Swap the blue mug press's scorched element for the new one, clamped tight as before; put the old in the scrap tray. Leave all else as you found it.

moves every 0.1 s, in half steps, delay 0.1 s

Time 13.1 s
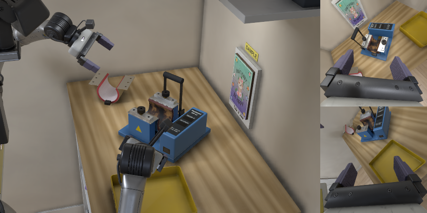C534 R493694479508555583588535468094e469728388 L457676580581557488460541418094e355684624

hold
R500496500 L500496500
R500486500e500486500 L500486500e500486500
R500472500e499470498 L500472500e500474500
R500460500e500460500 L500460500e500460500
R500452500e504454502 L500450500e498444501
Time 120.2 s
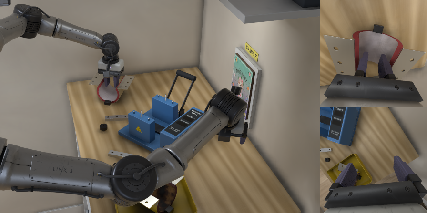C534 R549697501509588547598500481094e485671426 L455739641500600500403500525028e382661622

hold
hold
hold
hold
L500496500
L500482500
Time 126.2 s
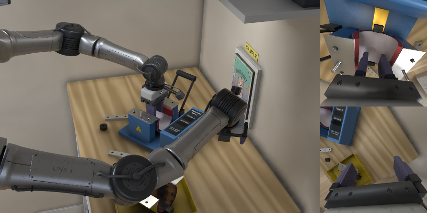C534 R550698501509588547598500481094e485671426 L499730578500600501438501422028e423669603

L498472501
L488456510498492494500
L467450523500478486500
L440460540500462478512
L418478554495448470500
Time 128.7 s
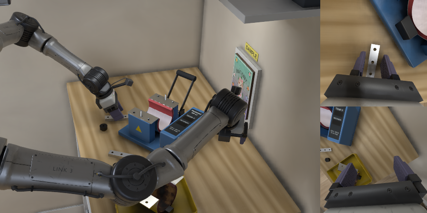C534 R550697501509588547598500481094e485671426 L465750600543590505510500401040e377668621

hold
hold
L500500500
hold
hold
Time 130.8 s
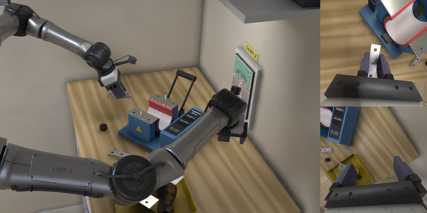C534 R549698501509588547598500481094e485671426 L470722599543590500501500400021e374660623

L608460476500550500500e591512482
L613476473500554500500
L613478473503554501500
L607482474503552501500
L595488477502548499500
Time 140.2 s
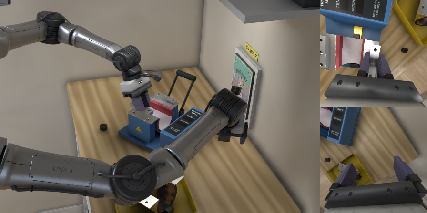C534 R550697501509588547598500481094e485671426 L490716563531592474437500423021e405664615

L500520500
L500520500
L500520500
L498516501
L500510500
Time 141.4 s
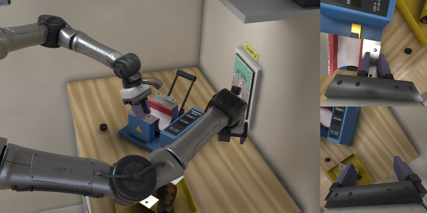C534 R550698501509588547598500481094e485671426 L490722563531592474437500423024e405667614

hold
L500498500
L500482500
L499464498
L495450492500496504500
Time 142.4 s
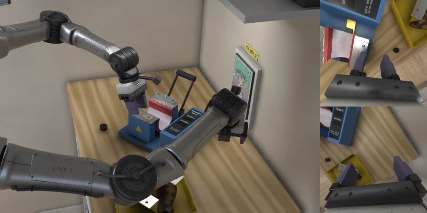C534 R550697501509588547598500481094e485671426 L485714554524595480449495414040e410663613

L451570420511462524500
L452568421512462523500
L456564424513464520500
L460560433512468519500
L472550456508480512500
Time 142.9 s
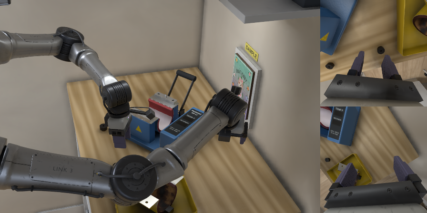C534 R550697501509588547598500481094e485671426 L472732532506600496482497402046e423675601

L488540481503490505500
L498522497
hold
L500500500
hold
hold
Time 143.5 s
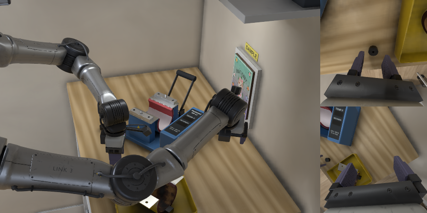C534 R550697501509588547598500481094e485671426 L468740526500600499493499400046e426681595

L500510500
L500524500
L498536501501500502500
L498542501
L500538500
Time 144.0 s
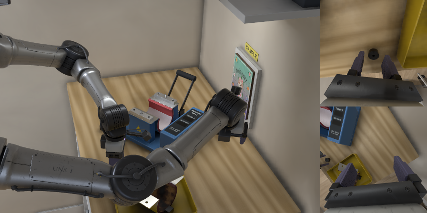C534 R549698501509588547598500481094e485671426 L468745526500600500493500400046e425683594

L498528501500500500460e501506494
L500514500500500500460
L501502502500500500460
L500500500
L500500500500500500460
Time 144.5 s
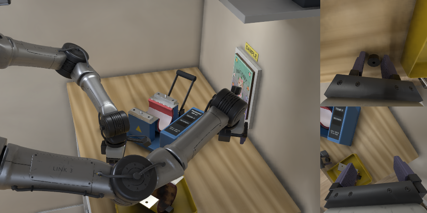C534 R550697501509588547598500481094e485671426 L468751526499600500493500400038e425685593

L500500500500500500467
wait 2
L500498500
L500488500
L500476500
L500472500
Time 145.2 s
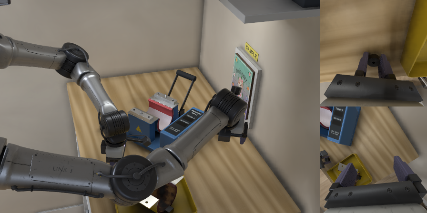C534 R549698501509588547598500481094e485671426 L468750526500600500493500400028e425685593

L500474500
L500484500
hold
hold
L500482500
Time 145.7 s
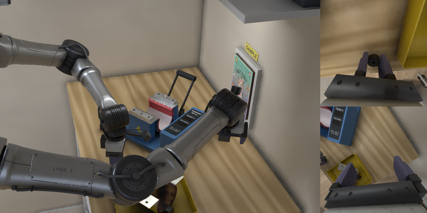C534 R550697501509588547598500481094e485671426 L468745526500600500493500400028e426683594

L501462502500498500500
L505444508500488500500
L508436516500476500500
L516436528500458500500
L520444539500440500500
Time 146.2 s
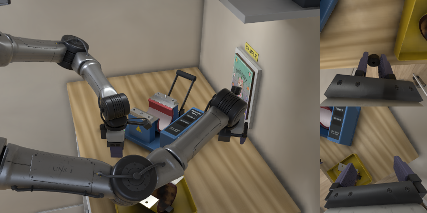C534 R550697501509588547598500481094e485671426 L469734528500600500502500400028e426678597

L526456548500426500500
L529466553501418502500e483482522
L530470554501414502500
L531470556502414499500
L529472557502414499500
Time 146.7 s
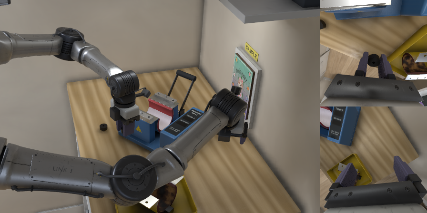C534 R550697501509588547598500481094e485671426 L476722541499600500567500425028e422673602

L528472555500414500500
L528470555500416500500
L530470554502416499500
L530472554502416499500
L528478551500422500500
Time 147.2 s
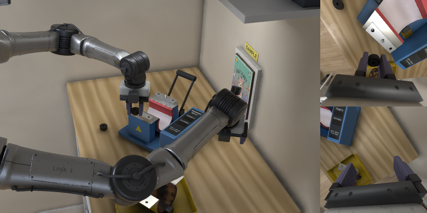C534 R550697501509588547598500481094e485671426 L484714557500600500600500498028e418671606

L517498534500448500500e498494504
L507516515500476500500
L502514503500492500500
hold
hold
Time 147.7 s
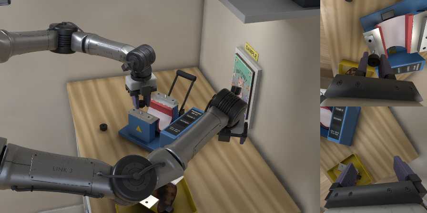C534 R549698501509588547598500481094e485671426 L488713565500600500592500539028e418670606

L500500500
L500502500
L500508500
L500516500
L500520500
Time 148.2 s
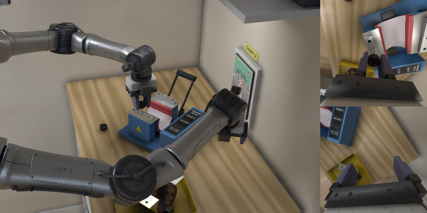C534 R550697501509588547598500481094e485671426 L488714565500600500592500539028e418670606

L500518500
L500516500
L500514500501508497500
L499508498499548498500
L500502500500590500500
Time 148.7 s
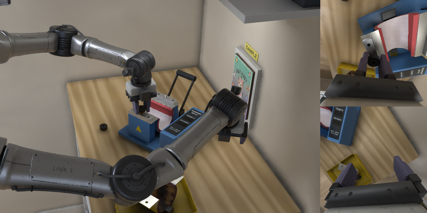C534 R550697501509588547598500481094e485671426 L488719565500600500593500536028e417672606

L500502500500612500500
L500502500500616500500
L500502500500614500500
L500502500500614500500
L500502500500614500500e502484503
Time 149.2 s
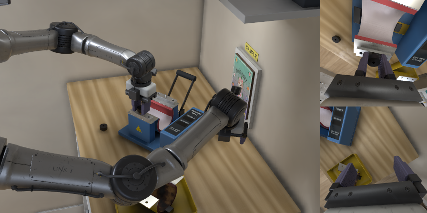C534 R549698501509588547598500481094e485671426 L488719565500600500575500434028e417670607

L500502500500614500500
L502502499500614500500
L502502499500616500500
L502502499500614500500
L502502499500614500500
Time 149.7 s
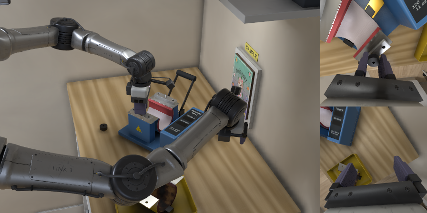C534 R549698501509588547598500481094e485671426 L487719565500600500487500401028e418666607

L502502499500616500500
L502502499500616500500
L501502497500614500500e504484502
L501502497500614500500
L501502497500614500500
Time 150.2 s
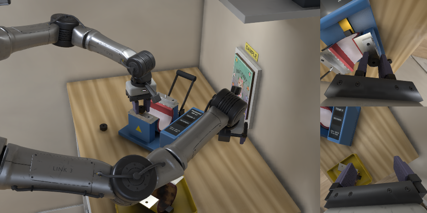C534 R550698501509588547598500481094e485671426 L488719565500600500403500477028e419663608

L501502497500614500500
L501502497500616500500
L499502498500616500500
L499502498500614500500
L499502498500614500500
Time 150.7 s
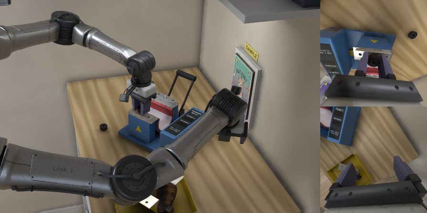C534 R550697501509588547598500481094e485671426 L488719565500600500434500575028e419661608

L499502498500614500500
L499502498500606500500
L499502498500568500500e503488501
L499502498500524500500
hold
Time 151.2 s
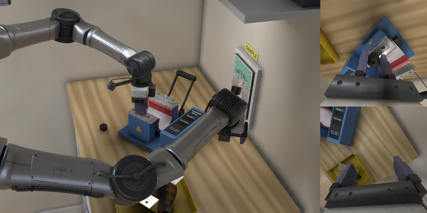C534 R550697501509588547598500481094e485671426 L488719565500600500511500599028e420659608

hold
L499502498500500500510
L499502498500500500509
hold
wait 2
L501498502
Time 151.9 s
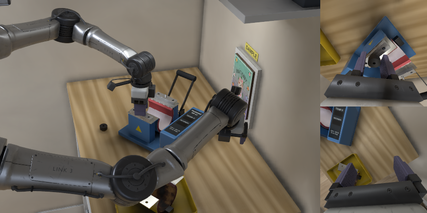C534 R549698501509588547598500481094e485671426 L488719565500600500513500599037e420658608

L501498502500474500500
L500500500500428500500
L500500500500396500500
L500500500500386500500
L500500500500386500500
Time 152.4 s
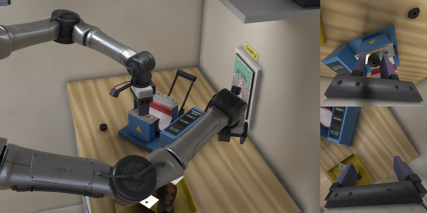C534 R550697501509588547598500481094e485671426 L488719565500600500467500594037e420659608

L500500500500386500500
L500500500500386500500
L500500500500384500500
L500500500500384500500
L500500500500386500500e497506499
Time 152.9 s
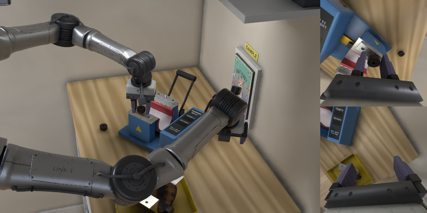C534 R550697501509588547598500481094e485671426 L488719565500600500401500514037e419662608

L500500500500386500500
L500500500500384500500
L500500500500386500500
L500500500500386500500
L500500500500386500500e498502501
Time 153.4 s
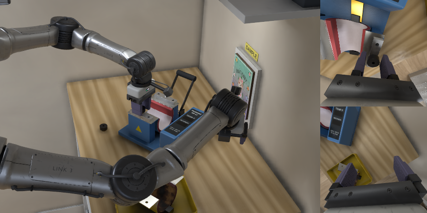C534 R549698501509588547598500481094e485671426 L488719565500600500451500413037e418665607

L500500500500384500500
L500500500500386500500
L500502500500386500500
L500500500500386500500
L500500500500384500500
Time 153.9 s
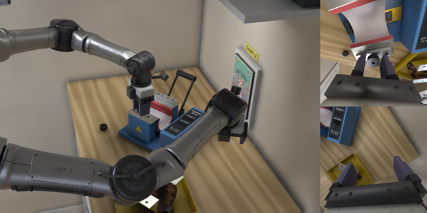C534 R549697501509588547598500481094e485671426 L488719565500600499555499416037e418667607

L500500500500386500500
L500500500500386500500
L500500500501386502500
L500500500500386500500
L500500500500412500463
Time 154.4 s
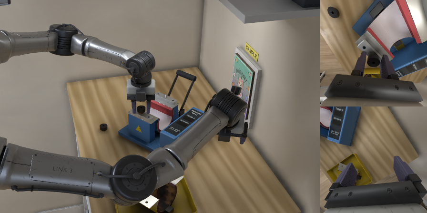C534 R550697501509588547598500481094e485671426 L488719565500600500599500510037e417671606

L500500500500458500500e500498500
hold
L500500500
hold
hold
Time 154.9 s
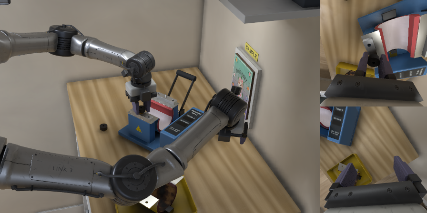C534 R550698501509588547598500481094e485671426 L488719565500600500592500539028e417672606

L500500500500526500500
L500500500500572500500
L500500500500604500500
L500500500500614500500
L500500500500614500500
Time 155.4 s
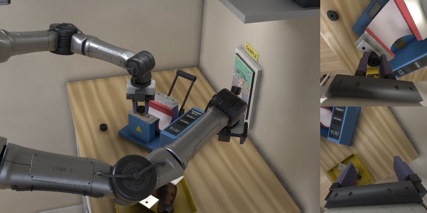C534 R549698501509588547598500481094e485671426 L488719565500600500600500493028e417671606

L500500500500614500500
L500500500500614500500
L500502500500614500500
L502502499500614500500
L502502499500616500500e504484502
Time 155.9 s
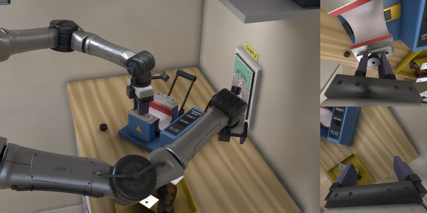C534 R550697501509588547598500481094e485671426 L488719565500600500530500405028e418668607

L502502499500614500500
L502502499500614500500
L502502499500614500500
L502502499500614500500
L502502499500616500500
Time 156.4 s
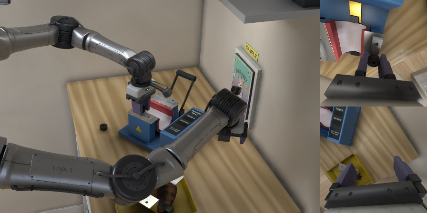C534 R549698501509588547598500481094e485671426 L488719565500600500437500422028e418665607

L501502497500616500500
L501502497500614500500
L501502497500614500500
L501502497500614500500e504482502
L499502498500614500500
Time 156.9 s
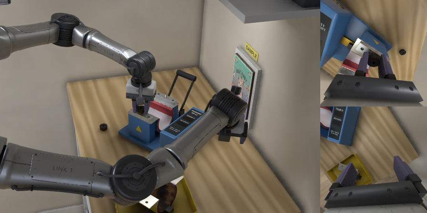C534 R550697501509588547598500481094e485671426 L488719565500600500402500520028e419662608

L499502498500614500500
L499502498500616500500
L499502498500616500500
L499502498500616500500
L499502498500590500500
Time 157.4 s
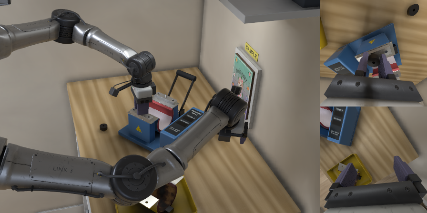C534 R550697501509588547598500481094e485671426 L488719565500600500472500596028e420659608

L499502498500542500500
hold
hold
L499502498500500500510
L499502498500500500509
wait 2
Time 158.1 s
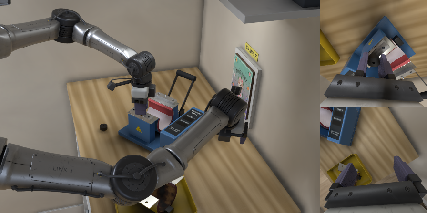C534 R550697501509588547598500481094e485671426 L488719565500600501513499599028e420659608

L500500500
hold
L501498502500492500500
L500500500500452500500
L500500500500408500500
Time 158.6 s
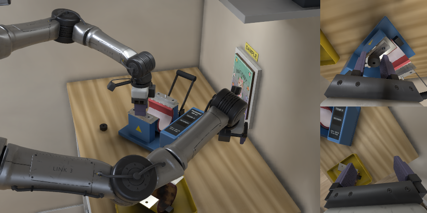C534 R550697501509588547598500481094e485671426 L488719565500600500510500599037e420659608

L500500500500390500500
L500500500500386500500
L500500500500386500500e498500501
L500500500500386500500
L501500502500386500500
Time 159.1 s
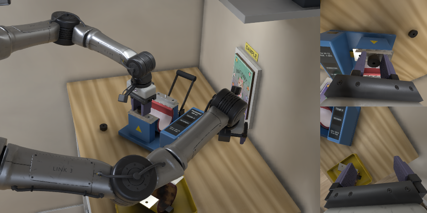C534 R549698501509588547598500481094e485671426 L488720565500600500422499563037e420661608

L500502500500386500500
L500500500500384500500
L500500500500386500500
L500500500502386499500
L500500500502386499500
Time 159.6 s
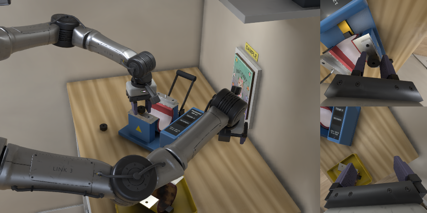C534 R550697501509588547598500481094e485671426 L488720565499600500404499470037e419663608

L500500500500386500500
L500500500500386500500
L500500500500386500500e497506499
L500500500500384500500
L500500500500386500500
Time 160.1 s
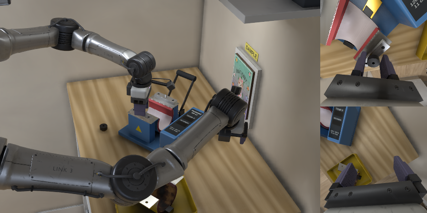C534 R550697501509588547598500481094e485671426 L488720565500600500493500400037e418666607

L500500500500386500500
L500500500500386500500
L500500500500386500500
L500500500500386500500
L500500500500386500500e499506498
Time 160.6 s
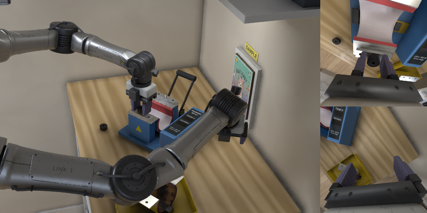C534 R550698501509588547598500481094e485671426 L488719565500600499585500448037e417670607

L500500500500386500500
L500500500500394500463
L499502498501434502500
hold
L500500500500496500500
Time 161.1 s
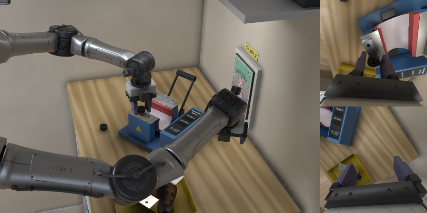C534 R549698501509588547598500481094e485671426 L488719565500600500593500537037e417672606

hold
L500500500
hold
hold
L500500500500508500500
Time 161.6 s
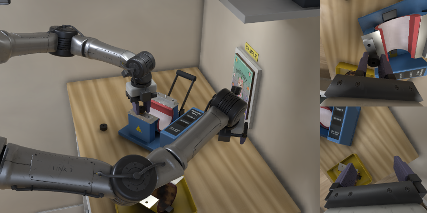C534 R550697501509588547598500481094e485671426 L488719565500600500592500539028e417672606

L500500500500550500500
L500500500500592500500
L500500500500610500500
L500500500500614500500
L500500500500614500500
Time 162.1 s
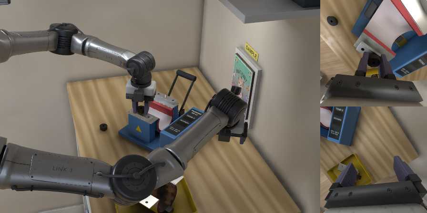C534 R549698501509588547598500481094e485671426 L488719565500600500598500482028e417671606

L500500500500614500500
L500500500500616500500
L500500500500614500500e505480504
L502500499500614500500
L502500499500616500500
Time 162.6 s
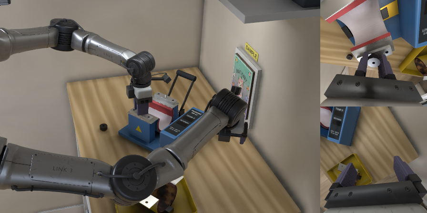C534 R549698501509588547598500481094e485671426 L488720565500600500519500402028e418667607

L502500499500614500500
L502500499500614500500
L502500499500614500500
L502500499500616500500
L501500497500616500500
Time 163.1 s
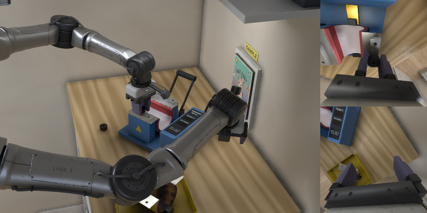C534 R549697501509588547598500481094e485671426 L488720565500600500429500429028e418664608

L501500497500614500500
L501500497500616500500
L501500497500614500500
L501500497500614500500e504488500
L499500498500614500500
